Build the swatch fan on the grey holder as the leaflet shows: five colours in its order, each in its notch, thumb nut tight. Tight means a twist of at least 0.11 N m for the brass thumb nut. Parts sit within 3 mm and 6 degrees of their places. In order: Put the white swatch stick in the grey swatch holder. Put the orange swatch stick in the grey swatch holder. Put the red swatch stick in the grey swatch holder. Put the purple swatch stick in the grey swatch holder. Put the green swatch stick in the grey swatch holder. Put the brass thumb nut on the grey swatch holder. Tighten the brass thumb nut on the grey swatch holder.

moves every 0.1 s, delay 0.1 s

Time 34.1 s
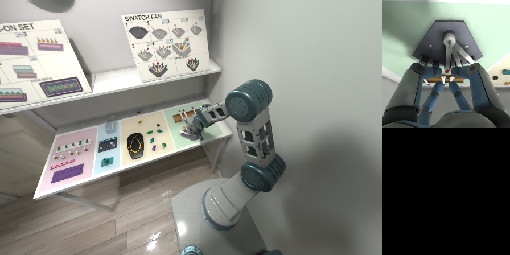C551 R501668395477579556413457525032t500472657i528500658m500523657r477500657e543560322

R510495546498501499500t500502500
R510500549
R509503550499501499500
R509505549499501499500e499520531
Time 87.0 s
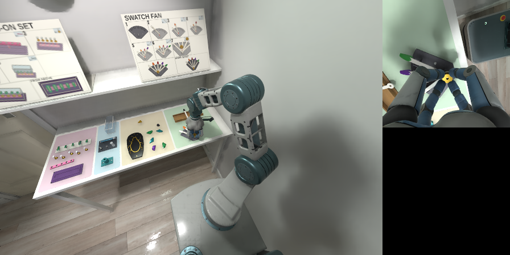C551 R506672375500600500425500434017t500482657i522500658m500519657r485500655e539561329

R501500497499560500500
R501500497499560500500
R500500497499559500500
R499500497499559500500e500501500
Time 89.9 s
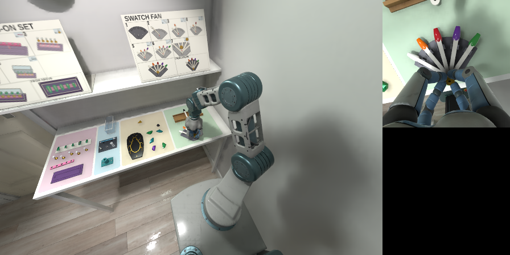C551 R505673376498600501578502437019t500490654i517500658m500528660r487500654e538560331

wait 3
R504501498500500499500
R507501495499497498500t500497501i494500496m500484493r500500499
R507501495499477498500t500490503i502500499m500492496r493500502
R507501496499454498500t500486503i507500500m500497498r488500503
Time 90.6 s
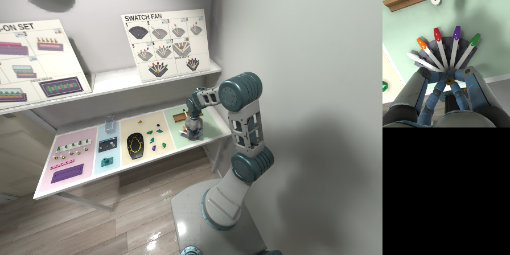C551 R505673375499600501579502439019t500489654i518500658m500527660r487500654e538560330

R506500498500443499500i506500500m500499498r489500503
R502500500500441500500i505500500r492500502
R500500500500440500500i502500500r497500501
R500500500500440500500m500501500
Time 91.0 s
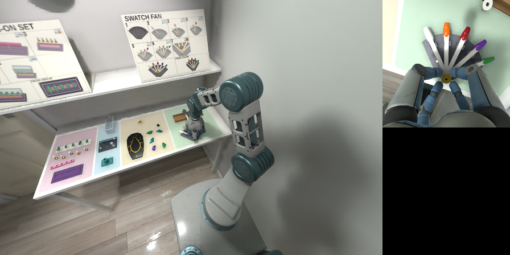C551 R507673374500600500600500508029t500476657i525500658m500524657r475500657e538560330

R499500500500441500500r501500500e502503498
R499500500500441500500
R500500500500440500500
R499501500500440500500
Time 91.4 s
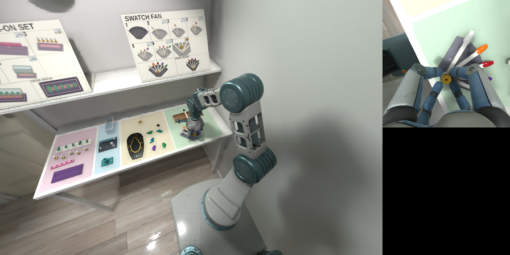C551 R507673374500600500549500587030t500475657i525500658m500525657r475500658e538561330

R499500500500441500500
R501500500500441500500
R501500500499441500500
R500500500499441500500e502505500
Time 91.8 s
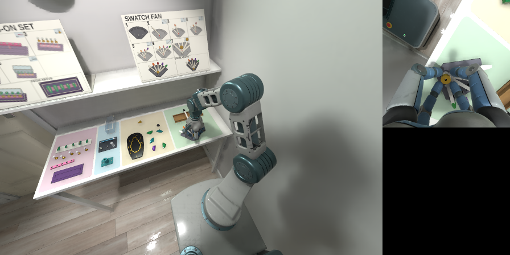C551 R507673374500600500475500597031t500475657i525500658m500525657r475500658e539560330

R500500500500441500500
R501500500501441500500
R498500502501440501500
R492500503500439501500
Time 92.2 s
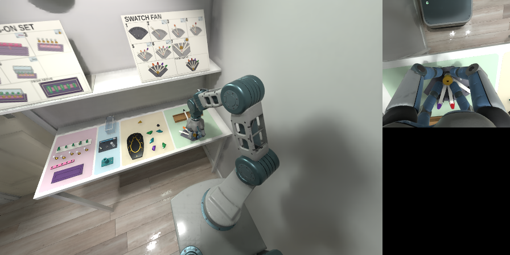C551 R508673374501600499411501545033t500475657i525500658m500527658r475500658e539562330

R487500503500437501500m500492498r499500500
R487501501501437501500m500488497
R500500500500440501500m500496499
R503499500500440501500m500499500e503501498
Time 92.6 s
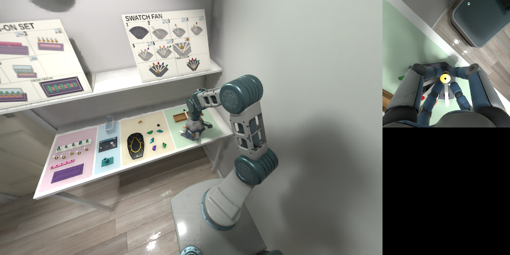C551 R507673374500600500409500460031t500475657i525500658m500525657r475500657e539561330

R500500501500440500500m500501500
R498500501501440500500
R494499503501440501500
R489499503501442502500t500504501i495500500m500496501r504500499
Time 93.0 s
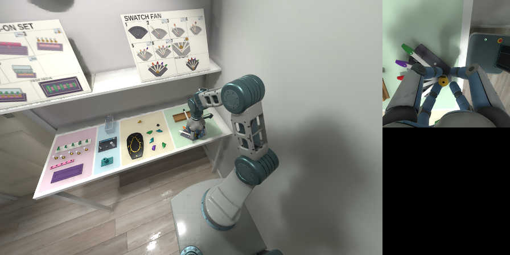C551 R509673374502600499470499405030t500475657i525500658m500524657r470500659e539561330

R484499502501460503500t500503501r507500498
R496501500500485500500t500504500i495500500m500495500
Rt500506500i499500500m500494500
R501500500500504500500m500494500
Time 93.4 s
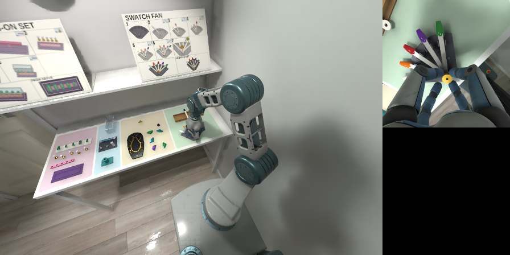C551 R506673374500600500524500403021t500480658i522500658m500520658r472500658e538561330

R501500500500525500500t500501499i497500499m500498499r503500499e503501498
R501500500500546500500t500503497i491500496m500494496r508500497
R500501500500557500500t500507496i488500495m500489494r512500496
R502501500500560500500t500509495i486500493m500487493r512500495
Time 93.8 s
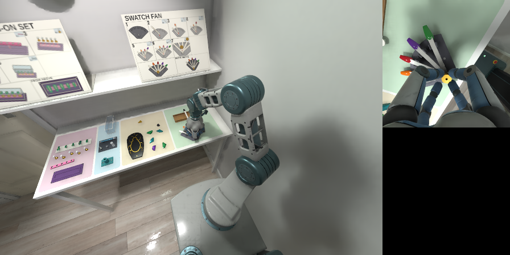C551 R506673375500600500481500402020t500480658i523500658m500519657r477500656e539561330

R506501498499561499500
R509501495498562499500i478500491m500492496r504500498e502501500
R506501495499562499500t500507497i482500492e502501498
R503500496499561499500i485500494e501499498
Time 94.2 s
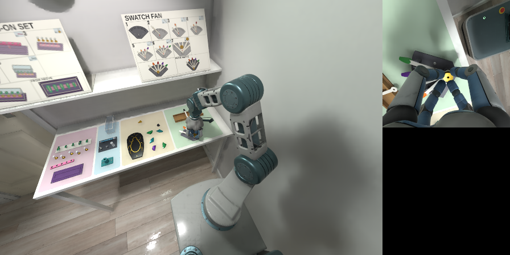C551 R506673375499600501413500451016t500482656i524500659m500517656r486500653e539562329

R501501496499560499500i487500495e499499499
R500501495499559500500m499488494
R499501495499559500500
R498501495498559500500i487501494m499488494r501501499
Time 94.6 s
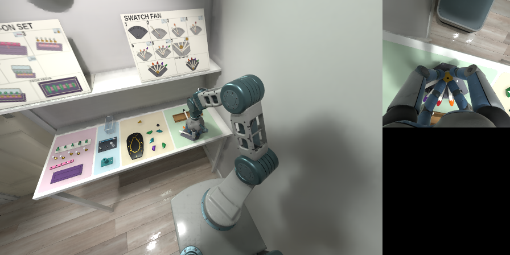C551 R507672375500600501403500526016t500483656i524500659m500518657r486500653e539561329

R497500496499558500500t500506498i487501495m499488494r501501500
R497500496499558500500i487502495m498488494r501501500
R496501497500559501500i487502495m498487494r501502500e500502500
R495501498500559501500i487502494m498487493r501502499
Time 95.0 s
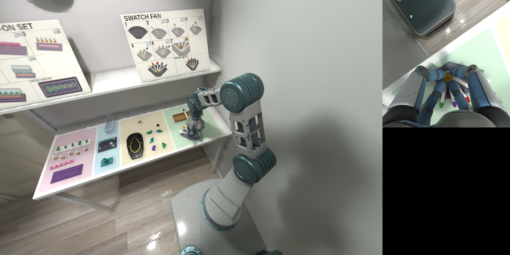C551 R508673375501600500457500590016t500483657i524500659m500518657r485500653e538560330

R495500499500559501500i487503494m498487493r502502499
R494501500500559501500i487503494m498487493r502502499
R495500501501559501500t499505497i488503495m497487493r502503499
R495500502501559500500i488503495m497486493r502503499
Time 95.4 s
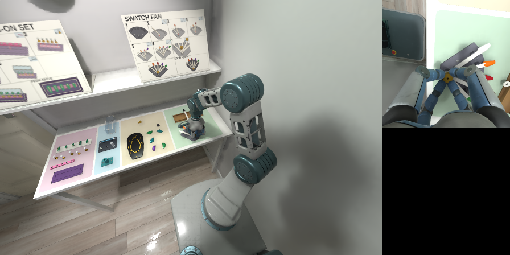C551 R508673374501600499541500591016t500483657i523500659m500518656r485500653e539561330

R496500503501559500500i488503495m497486493r502503499
R497500503501559501500t499505498i489503495m497486493r502503499e501502500
R498500504501560501500t499504498i489504495m497486493r502503499
R499500504501560501500t499504499i490504496m497485493r503503499
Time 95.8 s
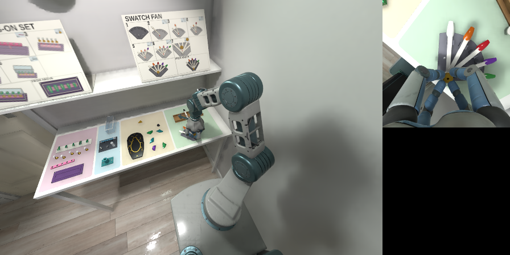C551 R507673374500600499598500518016t500483656i523500659m500519656r485500653e538560330

R500500504501560500500t499504498i490504496m497486493r503503498
R503501502500557499500t499502499i490504496m497483492r503504498
R507501499499538499500t500503499i485500493m500481493r501500500
R510500495499517498500t500502499i487500493m500476491
